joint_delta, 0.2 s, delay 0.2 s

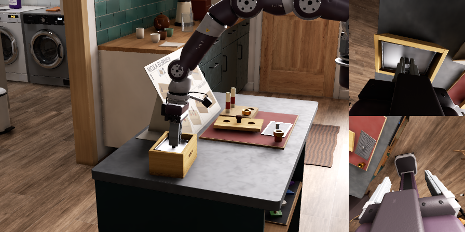R joints -23 13 17 121 0 29 23, 344 -66 1140, 0 0 -100, 0 -100 0, 94. L joints 56 69 9 66 -8 32 1, 337 626 942, -2 10 -99, 77 -64 -8, 14. Torso joints 883. Base. Camera -934 1178 1495, 87 -38 -32, -40 -92 -1

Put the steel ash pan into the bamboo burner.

R501500500500500500500500 L494562478436503555501486 B500500500
